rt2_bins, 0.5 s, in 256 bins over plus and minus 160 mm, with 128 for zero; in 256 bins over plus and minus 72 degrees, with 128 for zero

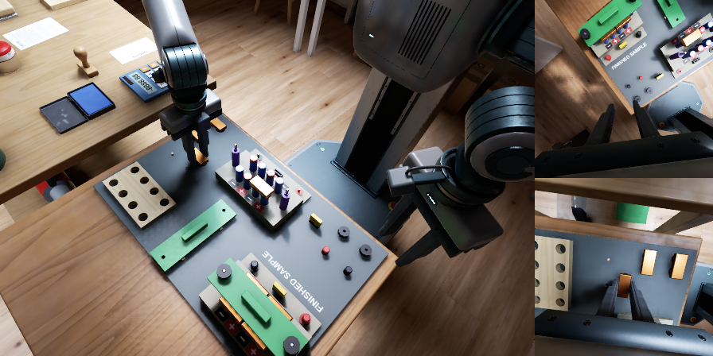R 572 -188 25, 0 0 -100, -100 -2 0, 25. L 505 281 198, 0 0 -100, -42 -91 0, 42. Camera 825 264 662, -44 -37 -82, -73 68 8

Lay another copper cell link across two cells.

0 126 134 182 128 128 128 255 128 128 128 128 128 128 172
